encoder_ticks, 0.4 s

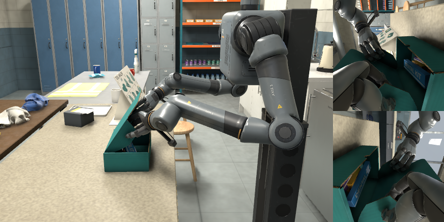R joints -16 24 -19 128 55 -42 -98, 486 -98 926, 81 18 -56, -8 98 19, 0, tips 17 40 122, 24 56 123, 6 56 122, -14 66 121. L joints -17 28 -19 129 54 -39 -95, 482 112 922, 81 -14 -57, 5 98 -17, 1, tips 17 -40 121, 24 -57 123, 6 -58 123, -14 -68 121. Torso joints 732. Base. Camera 321 1155 1325, 2 -96 -29, -100 -2 0
1864,2323,1835,3504,2679,1575,936,0,17,40,122,24,56,123,6,56,122,-14,66,121,1852,2362,1831,3514,2663,1604,972,1,17,-40,121,24,-57,123,6,-58,123,-14,-68,121,732,0,0,2048

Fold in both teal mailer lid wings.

1826,2352,1828,3478,2807,1684,743,0,21,52,117,23,50,121,6,56,123,-14,65,121,1816,2400,1810,3492,2758,1726,806,0,21,-51,118,24,-52,122,6,-58,123,-15,-68,120,732,0,0,2048
